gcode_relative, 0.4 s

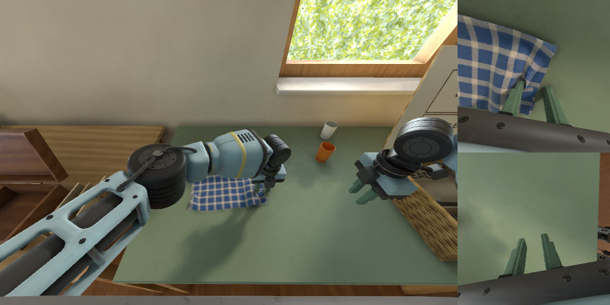R 417 -375 132, -1 0 -100, -100 0 1, 26. L 510 -131 15, 1 1 -100, 7 -100 -1, 34. Base. Head 0 45. Camera 189 0 530, 71 0 -70, 0 -100 0

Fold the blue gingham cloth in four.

T1 G91 G1 X4.5 Y6.1 Z-2.6 A0.0 B0.0 C5.5 S40.0
T2 G91 G1 X1.3 Y1.0 Z25.8
